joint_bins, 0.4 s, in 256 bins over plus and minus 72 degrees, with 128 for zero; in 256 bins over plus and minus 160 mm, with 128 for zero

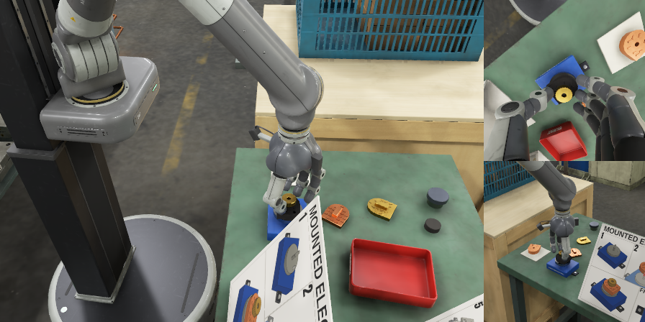R joints 46 33 32 112 -36 48 -71, 536 -163 908, 1 3 -100, 53 85 3, 39, tips 0 -32 176, 30 30 178, 0 30 178, -30 30 178. Torso joints 761. Base. Camera 535 -818 1586, -12 74 -66, 99 14 -2

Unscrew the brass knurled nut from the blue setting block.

111 123 108 130 144 121 203 67 128 128 128 128 128 128 128 128 128 128 128 128 128 128 128 128
